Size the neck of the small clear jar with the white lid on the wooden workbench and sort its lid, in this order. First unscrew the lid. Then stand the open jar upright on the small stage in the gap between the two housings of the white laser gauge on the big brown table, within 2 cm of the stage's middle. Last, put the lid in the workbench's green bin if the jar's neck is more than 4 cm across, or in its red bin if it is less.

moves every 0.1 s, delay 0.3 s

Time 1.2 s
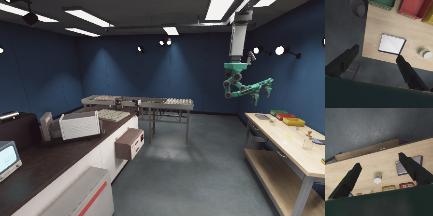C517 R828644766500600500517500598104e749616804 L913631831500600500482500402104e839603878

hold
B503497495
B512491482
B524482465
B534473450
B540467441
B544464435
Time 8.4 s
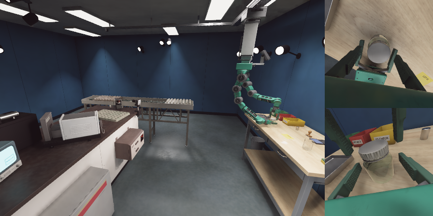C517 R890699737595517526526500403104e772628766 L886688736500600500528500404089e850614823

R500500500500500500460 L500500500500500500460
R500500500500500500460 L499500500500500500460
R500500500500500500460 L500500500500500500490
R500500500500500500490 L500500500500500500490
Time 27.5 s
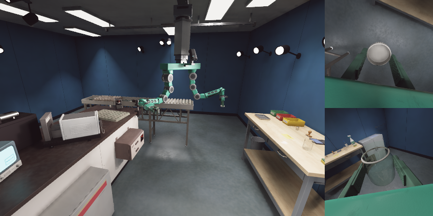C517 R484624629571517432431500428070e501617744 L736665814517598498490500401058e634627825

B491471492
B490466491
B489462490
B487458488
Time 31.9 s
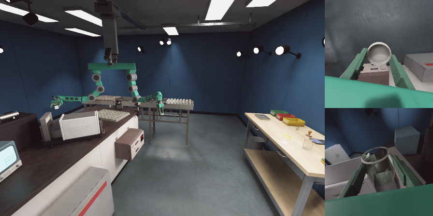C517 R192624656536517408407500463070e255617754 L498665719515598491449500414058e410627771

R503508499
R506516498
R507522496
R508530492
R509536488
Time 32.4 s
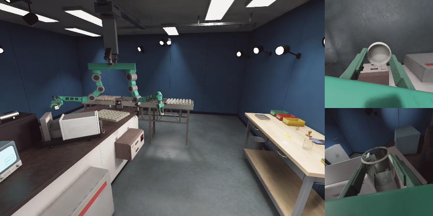C517 R193627656536517408407500463070e255618754 L498665719515598491449500414058e410627771

R509540483
R509540480
R509539476
R509538475
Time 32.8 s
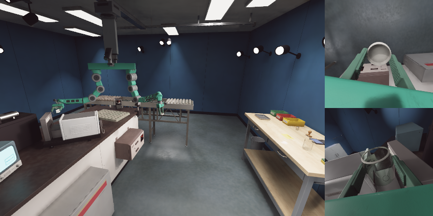C517 R196638652537517409407500463070e256619753 L498665719515598491449500414058e410627771

R508534477
R507531479
R506527484
R505524488
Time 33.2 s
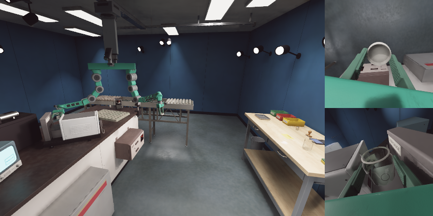C517 R200656642537517409407500463070e254620749 L498665719515598491449500414058e410627771

R503520493
R501517496
R500511498
R500507499
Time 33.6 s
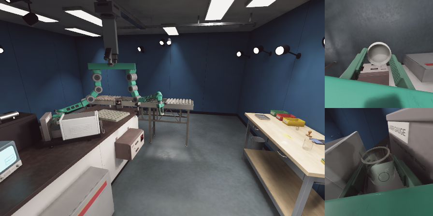C517 R202666637537517408407500463070e251620746 L498665719515598491449500414058e410627771

hold
R500502500
hold
hold
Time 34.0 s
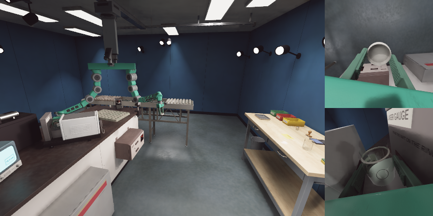C517 R202669636536517408407500463070e250620745 L498665719515598491449500414058e410627771

R501501501500500500514
R501501501500500500509
hold
R500501500
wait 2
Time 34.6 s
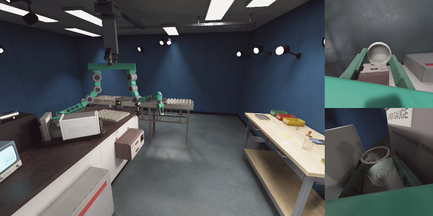C517 R202669636536517408407500463075e250620745 L498666719515598491449500414058e410627771

hold
hold
R500498501
R499497504
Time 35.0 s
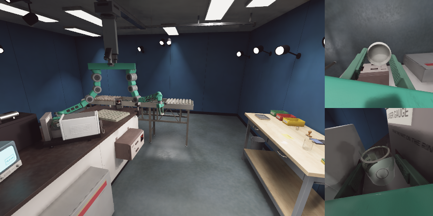C517 R202669636536517408407500463079e249620745 L498665719515598491449500414058e410627771

R497493509
R494488515
R491480521
R490473525
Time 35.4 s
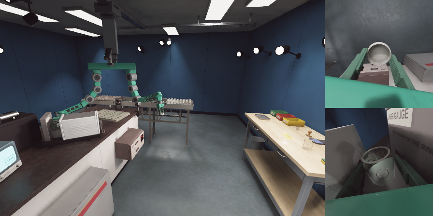C517 R202668638536517408407500463079e250620746 L498665719515598491449500414058e410627771

R490465527500500500500
R490456527
R491450523
R493446517
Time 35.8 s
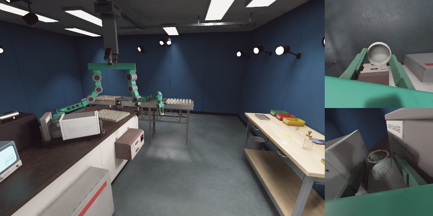C517 R199660646536517408407500463079e254621751 L498665719515598491449500414058e410627771

R496447512
R498452507
R499462503
R499475501
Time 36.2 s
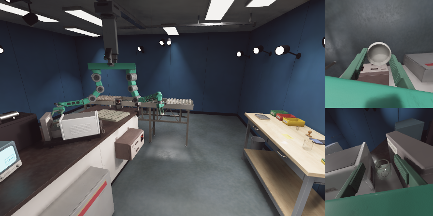C517 R195640654536518408407500464079e257619754 L498665719515598491449500414058e410627771

R500486500
hold
hold
hold
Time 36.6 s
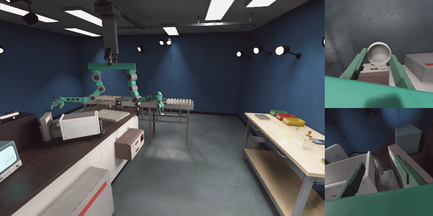C517 R195626656536518408407500464079e257617755 L498666719515598491449500414058e410627771

R500500500
B500503500
B501507501
B502513501
B503518502
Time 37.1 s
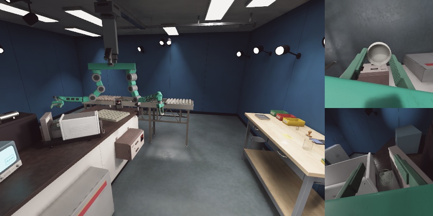C517 R195625656536517408407500463079e257617755 L498666719515598491449500414058e410627771

B504523502
B505527503
B505532503
B505537504
